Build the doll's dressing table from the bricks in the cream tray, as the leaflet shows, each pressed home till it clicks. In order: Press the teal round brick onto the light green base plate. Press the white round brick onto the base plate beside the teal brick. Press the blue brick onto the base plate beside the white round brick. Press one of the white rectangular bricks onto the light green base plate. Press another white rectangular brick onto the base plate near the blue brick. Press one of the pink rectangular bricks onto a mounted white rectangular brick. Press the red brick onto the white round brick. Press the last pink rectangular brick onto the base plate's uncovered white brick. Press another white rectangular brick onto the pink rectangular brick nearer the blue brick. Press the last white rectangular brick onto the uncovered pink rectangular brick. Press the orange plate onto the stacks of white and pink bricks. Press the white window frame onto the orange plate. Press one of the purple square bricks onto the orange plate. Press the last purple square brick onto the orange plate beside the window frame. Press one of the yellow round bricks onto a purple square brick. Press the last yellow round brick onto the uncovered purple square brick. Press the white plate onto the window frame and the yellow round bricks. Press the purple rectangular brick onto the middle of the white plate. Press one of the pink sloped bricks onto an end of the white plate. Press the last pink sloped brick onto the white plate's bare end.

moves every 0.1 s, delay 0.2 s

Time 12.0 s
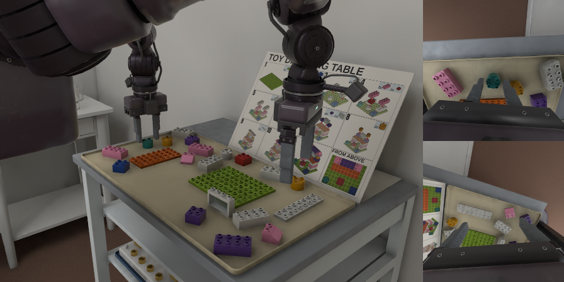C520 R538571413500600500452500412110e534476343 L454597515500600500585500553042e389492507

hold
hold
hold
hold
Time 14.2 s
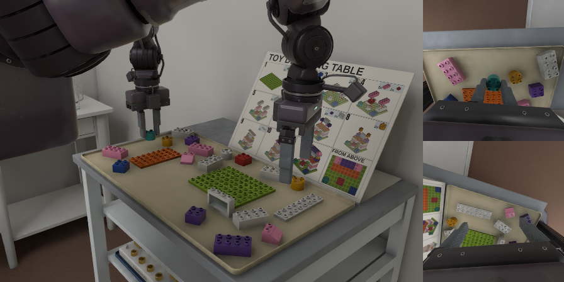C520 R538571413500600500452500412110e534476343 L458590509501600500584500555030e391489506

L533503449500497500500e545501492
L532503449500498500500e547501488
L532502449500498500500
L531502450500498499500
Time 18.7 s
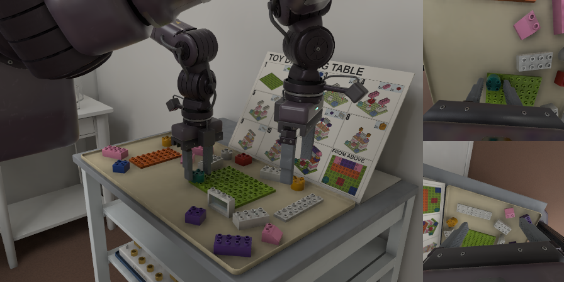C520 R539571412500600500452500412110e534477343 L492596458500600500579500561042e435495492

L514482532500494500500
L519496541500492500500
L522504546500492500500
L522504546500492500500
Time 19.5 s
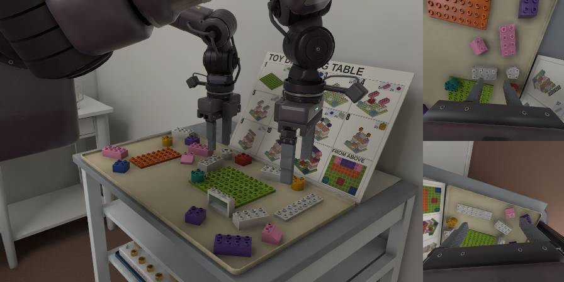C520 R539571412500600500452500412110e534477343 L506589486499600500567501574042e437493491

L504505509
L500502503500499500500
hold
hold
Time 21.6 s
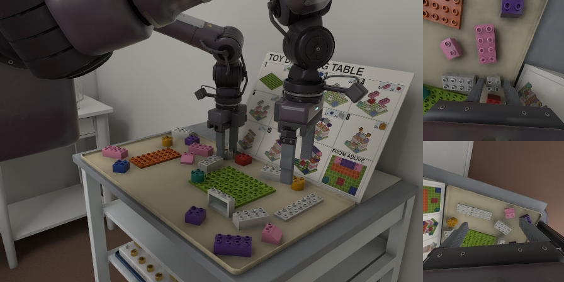C520 R539571412500600500452500412110e534477342 L510598495500600500564500577042e442500487

L498500500500500500460
L498499500500500500460
hold
L498499500500500500490
L498500499500500500490
L498499499500500500490
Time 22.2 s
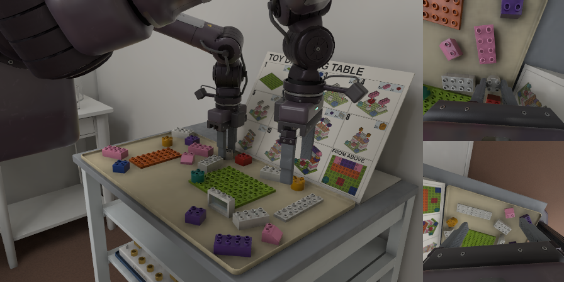C520 R539571412500600500452500412110e534477342 L510599495500600500564500577030e442500487

L498489499
L499477499
L498468491500501500500
L495465478500503500500
L493478462500505500500
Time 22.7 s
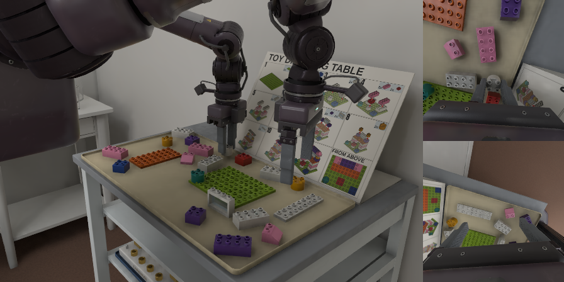C520 R539571412500600500452500412110e534477342 L510594495500600500564500577030e441497487

L492497448500506500500
L492508441500507500500
L492509441500507500500
L492509443499507500500
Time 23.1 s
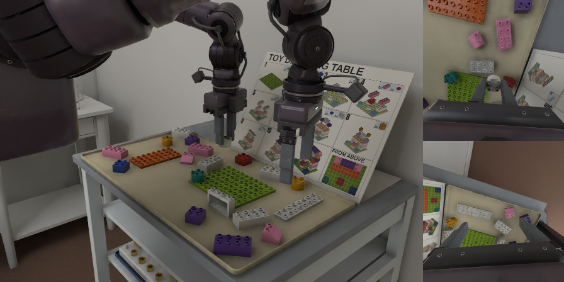C520 R538571412500600500452500412110e534477342 L508585480500600501569500572030e439491489

L492509446499507500500
L494510459500505500500
L496512476500503500500
L497511489
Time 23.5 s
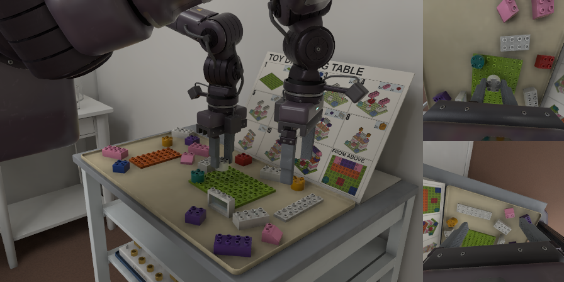C520 R539571412500600500452500412110e534477343 L506590454500600500577500564030e443494485

L498506497
L499502500
hold
hold
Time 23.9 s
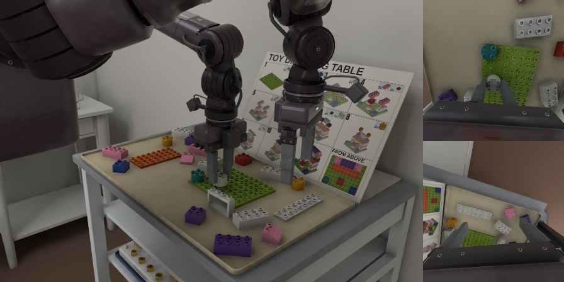C520 R539571412500600500452500412110e534477343 L505594448500600500578500562030e446496482

L499501500
L499504501
L498504501
L498503500
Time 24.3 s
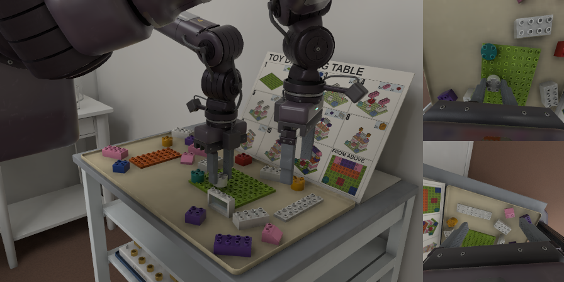C520 R539571412500600500452500412110e534477343 L505594448500600500578500562030e446497482

L499502500
L499502500
L498503500
L498505500
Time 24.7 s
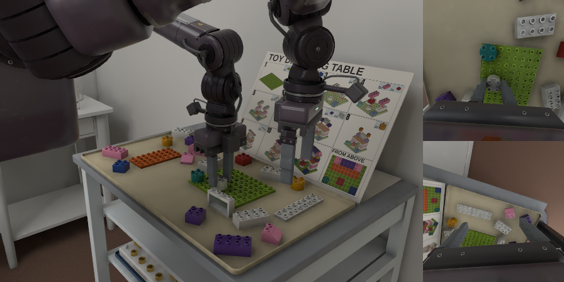C520 R539571412500600500452500412110e534477343 L505596448500600500578500562030e446498482

L498506500
L498507500
hold
hold
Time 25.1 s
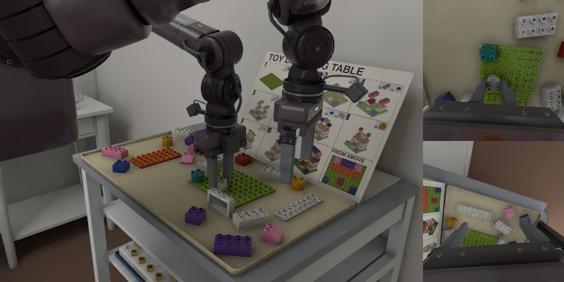C520 R538571412500600500452500412110e534477343 L505597448500600500578500562030e446498482

L498503500
L498501500
L498500500
hold
hold
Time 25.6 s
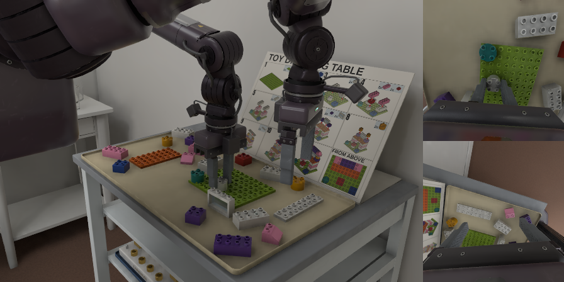C520 R539571412500600500452500412110e534477343 L505597448500600500578500562030e446498482

L498500500500500500514
L498500500500500500512
hold
hold
hold
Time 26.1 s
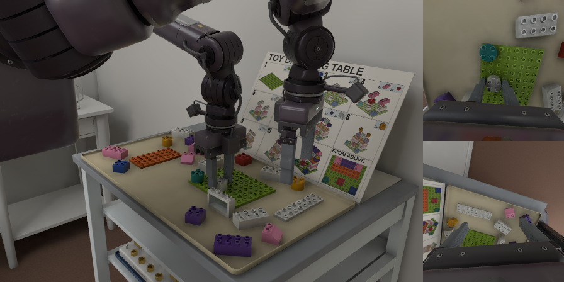C520 R539571412500600500452500412110e534477343 L505597448500600500578500562042e446498482

hold
L499493500
L499481500
L490474505500497500500e491481508
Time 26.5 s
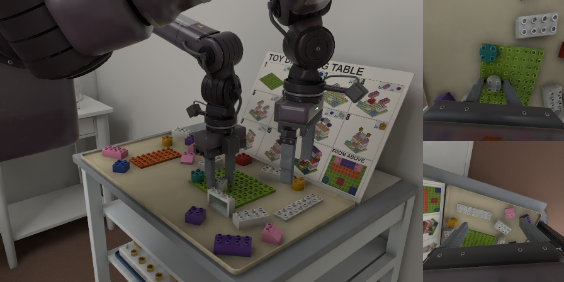C520 R539571412500600500452500412110e534477343 L505597448500600500578500562042e446498482

L472475512500492500500e479473517
L456483519500487500500e467481527
L447494523500484500500e459495532
L444501525499483500500e454501531
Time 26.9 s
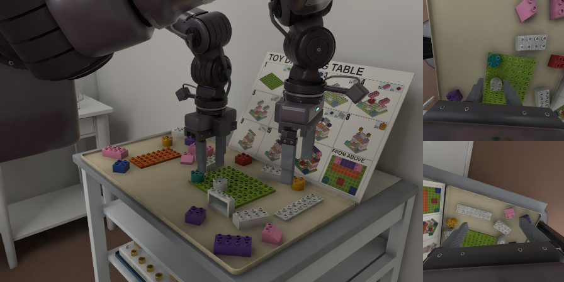C520 R539572412500600500452500412110e534477343 L497587451500600501573499568042e441490486

L444504524499483500500
L444504524500483500500
L443504524500483501500
L445503524500483501500
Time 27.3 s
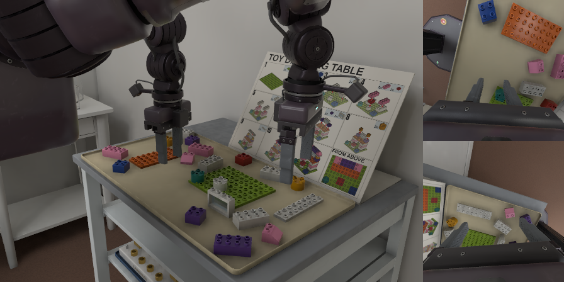C520 R538571413500600500452500412110e534476343 L473588462501600500553500585042e420489500

L447503523500484500500
L455505519500487500500
L469507513500491501500
L483507506500495501500
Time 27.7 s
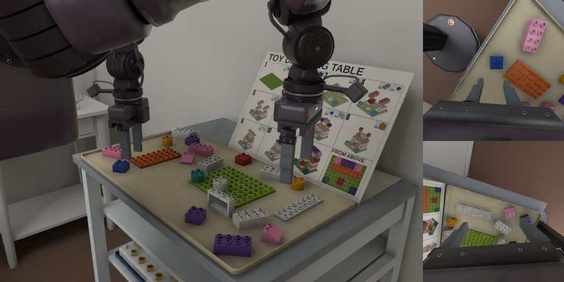C520 R538571412500600500452500412110e534477343 L450589472501600500530500595042e393492507

L494503502
hold
hold
hold
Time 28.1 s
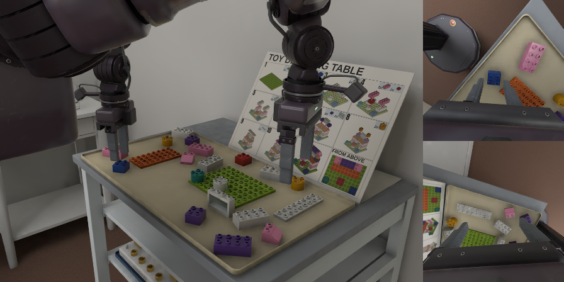C520 R538571413500600500452500412110e534477343 L443592475500600500524500597042e383494506

hold
L500500499
hold
hold
hold
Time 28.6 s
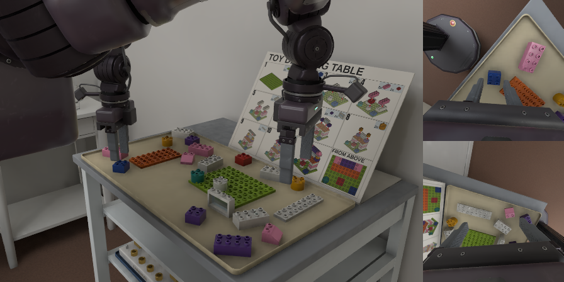C520 R538571413500600500452500412110e534477343 L444592475500600500524500597042e383494506

L500507500e507498500
L499515501e509502500
L500515501e505505501
L499513500e506507500
Le504504500
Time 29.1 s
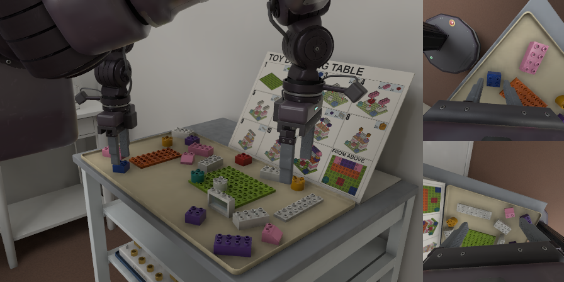C520 R538571412500600500452500412110e534477343 L444595475500600500524500597042e385494507

L499501499
L500499499
hold
R500500499500500500460 L500500499501500500460
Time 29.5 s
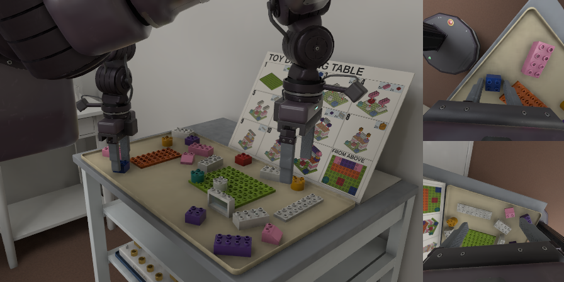C520 R538571413500600500452500412110e534477343 L444598475500600500524500597042e385496507

R500500499500500500460 L499500499501500500460
R499499499500500500460 L499499499500500500460
R499499499500500500460 L499499499500500500461
R499499500500500500460
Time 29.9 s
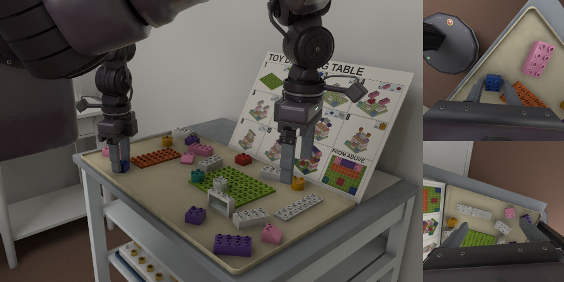C520 R539571412500600500452500412105e534477343 L444599475500600501524499597039e386496507

R499499499500500500466
hold
hold
hold
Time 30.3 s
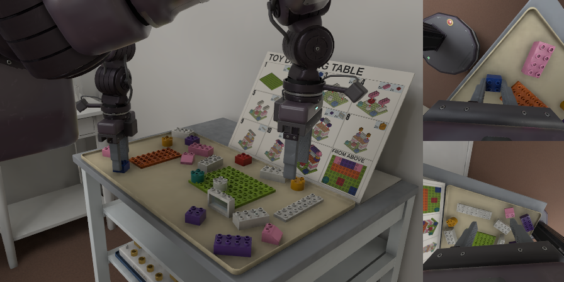C520 R538571412500600500452500412070e534477343 L443599475500600500524500597031e386496507

hold
R501500501 L500497500
R508501507 L501488499
R517502514 L504479496500498500500
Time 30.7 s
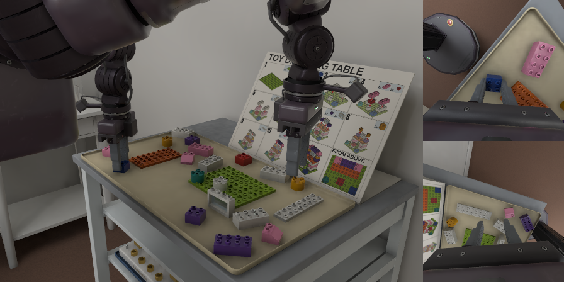C520 R538571412500600500452500412042e534477343 L443599475500600500524500597031e386496507

R528504523 L519477487500492500500
R537506531 L536481477500486500500
R540507533500501499500 L546486472500483500500
R537508530e494508545 L549490469500482500500e561493488
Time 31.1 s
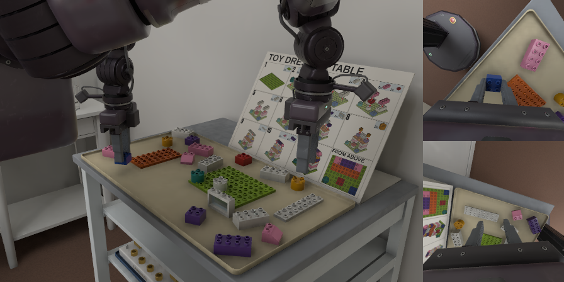C520 R546572419500600500452500412042e534478350 L447591473500600500519500598031e389493507

R526508522 L548491467500481500500e562486481
R516507513 L547490467500481500500e557489477
R507504505 L547490467500481499500e551488473
L548491468500481499500e547489470
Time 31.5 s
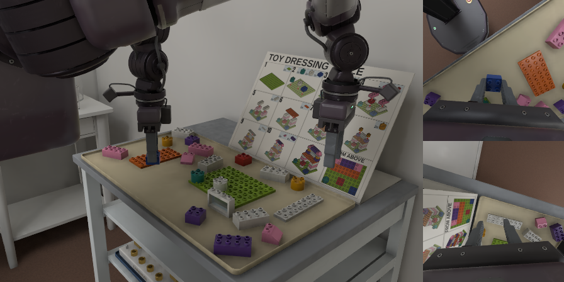C520 R561576432500600499452499412042e532481367 L469587460499600500492500600031e416489502

L548491470500481499500e544495467
L548491469500481499500e541494463
L548491469500481499500e539495459
L546494471500482499500
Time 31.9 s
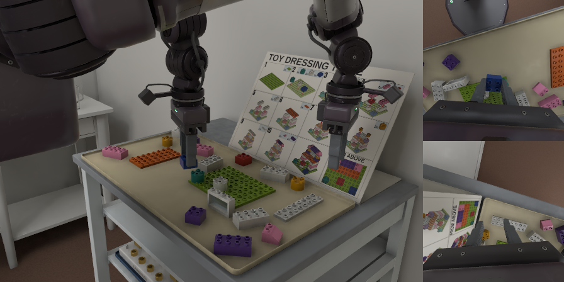C520 R563577433500600500452500412042e531482370 L490583446500600500463500593031e437485489

L533511478500487500500
L519528487500492500500
L508531495
L501524500
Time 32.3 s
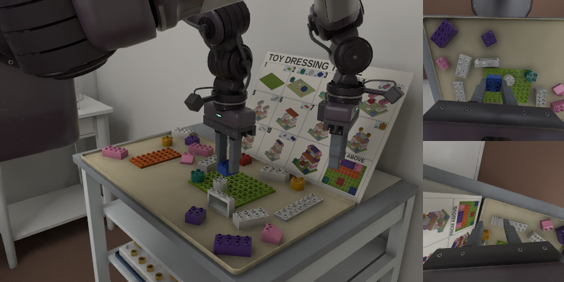C520 R564577433500600500452500412042e531482370 L509583434499600501441499581031e452486472

R498499500 L498514501
L498506500500500499500
hold
hold
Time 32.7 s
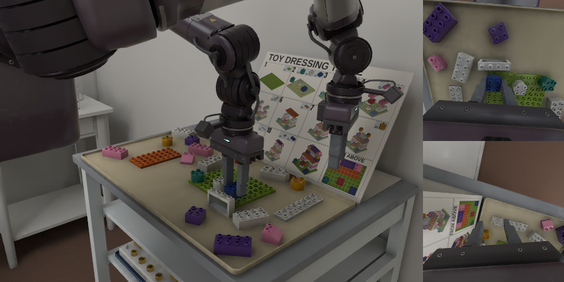C520 R564578434500600500452500412042e531482370 L512593433499600500438499579031e455493469

hold
hold
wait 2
R498499500 L498499501
hold
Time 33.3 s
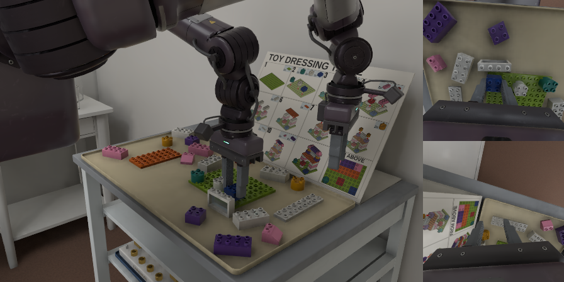C520 R564578433500600500452500412042e531482370 L512594433500600500438500579031e455493469

L498499501
R498499500
hold
L498500500
L498502500
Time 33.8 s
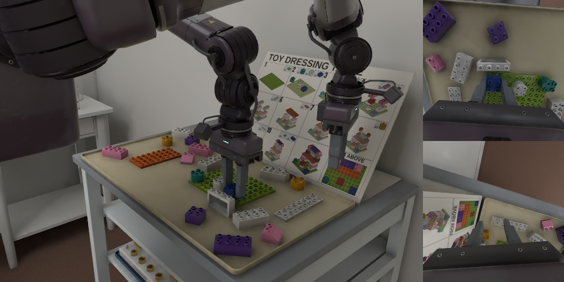C520 R563578434500600500452500412042e531482370 L512594433500600500438500579031e455493470

L499504500
L499504500
L499503500
L499502500
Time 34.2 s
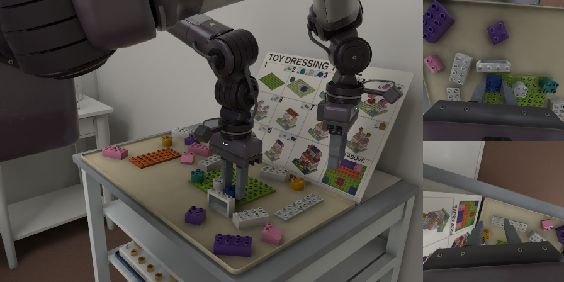C520 R563578434500600500452500412042e531482370 L512595433500600500438500579031e455494469

L498502500
L498503500
L498505500
L498507500
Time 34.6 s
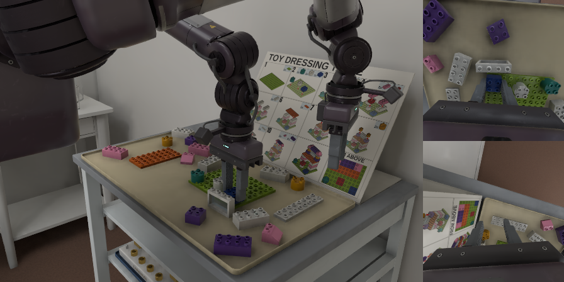C520 R563578434500600500452500412042e531482370 L512596433500600500438500579031e455495469

L498509500
hold
hold
L498506500
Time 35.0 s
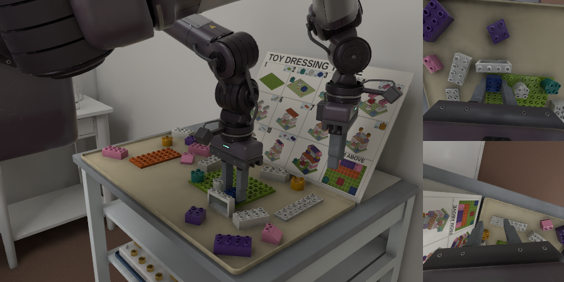C520 R563577434501600500452500412042e531483370 L512596433500600500438500579031e455495469

L498504500
hold
hold
L498501500
L498500500
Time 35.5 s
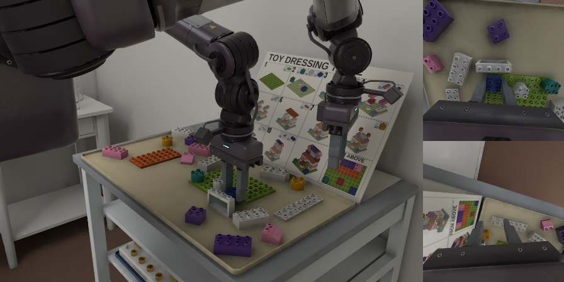C520 R563578434500600500452500412042e531483370 L512596433500600500438500579031e455495469

L498499499500499500500
L498500499
hold
hold
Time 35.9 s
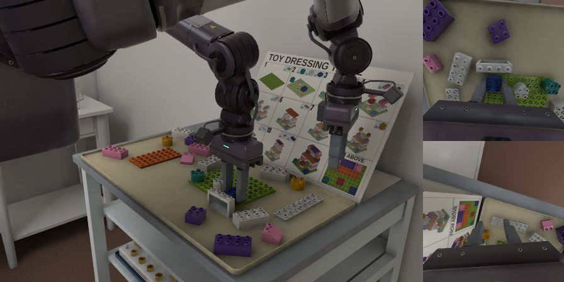C520 R564578434500600500452500412042e531483370 L512596433500600500438500578031e455495469

R498499500 L498501499
L498502500
L498503500
L498505500
L498507500
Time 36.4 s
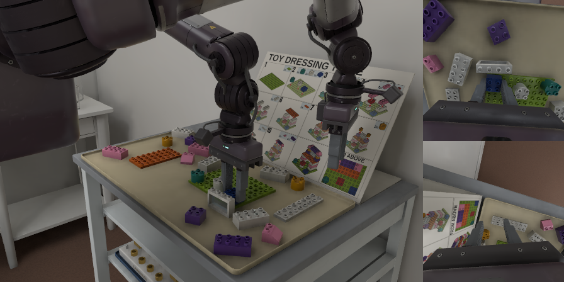C520 R563577434500600500452500412042e531482370 L512596433500600501438500578031e455495469

L498508500
hold
hold
L498503500
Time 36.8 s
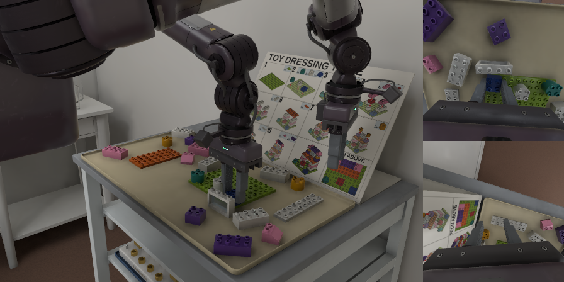C520 R563577434500600500452500412042e531483370 L512597433500600501438500578031e455496469

L498501500
L498500500
hold
hold
L498500500500500500514
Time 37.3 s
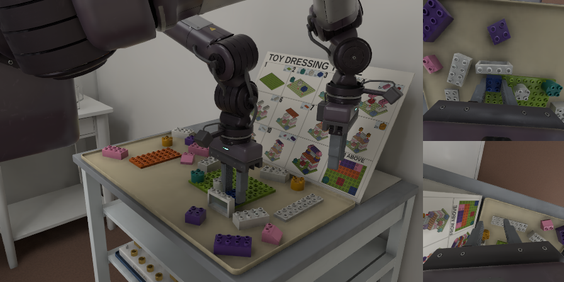C520 R563578434500600500452500412042e531483370 L512597433500600501438500578031e455496469

L498500500500500500511
hold
hold
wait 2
L499493500
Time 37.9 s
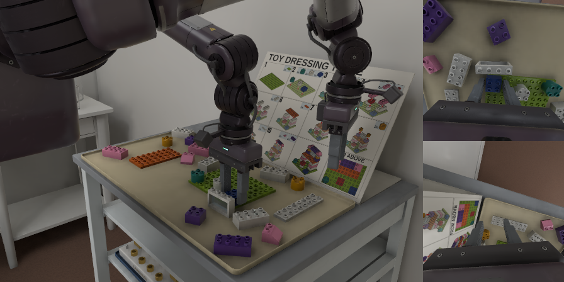C520 R563578434500600500452500412042e531482370 L512597433500600500438500578045e455496469

L499481500
L497470507
L494465519500498500500
L491474533499496500500
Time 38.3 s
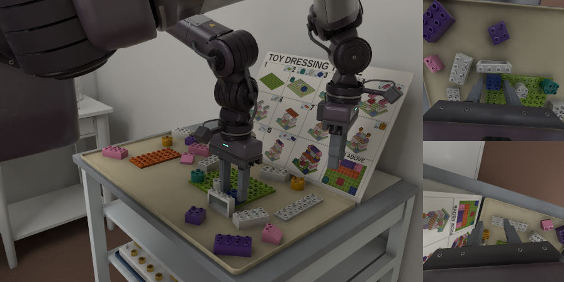C520 R563578434500600500452500412042e531482370 L512594433500600500438500578042e455494470

L487492547500495500500e479492526
L484505556500494500500e477498527
L484509558500493500500e476501526
L484509557500493500500
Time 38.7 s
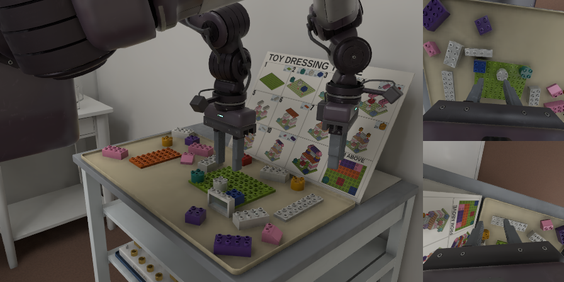C520 R563577434500600500452500412042e531482370 L508584446500600500434500575042e447487479

L485508554500494500500
L487509545500495500500
L491510531500496500500
L494508517
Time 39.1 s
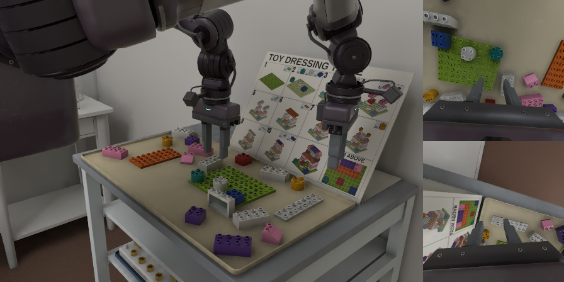C520 R563578434500600500452500412042e531482370 L502588472500600500427500568042e436488490

L497504506
hold
hold
hold
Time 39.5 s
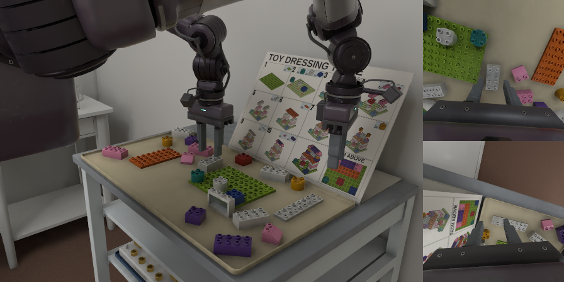C520 R563578434500600500452500412042e531482370 L499592481500600500424500565042e433490493

hold
hold
L499499499
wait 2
L499499499
hold
L499501499
L499508499
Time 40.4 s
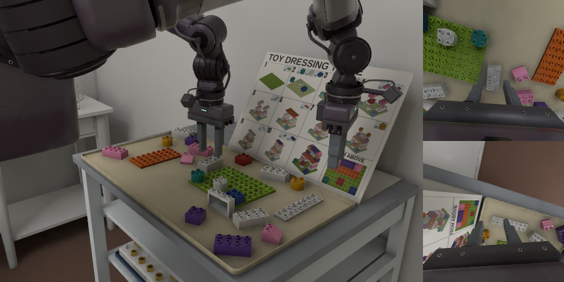C520 R563578434500600500452500412042e531482370 L499591480500600500424500565042e433490493

L499514500
L499515500
L499513500
L499507500
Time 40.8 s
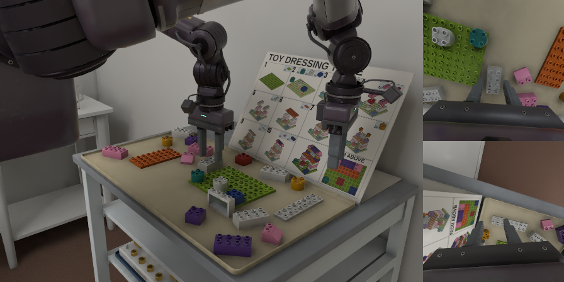C520 R563578434500600500452500412042e531482370 L500596480500600500424500565042e434492493

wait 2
L499499499500500500460
L499500500500500500460
L499500500500500500460
hold
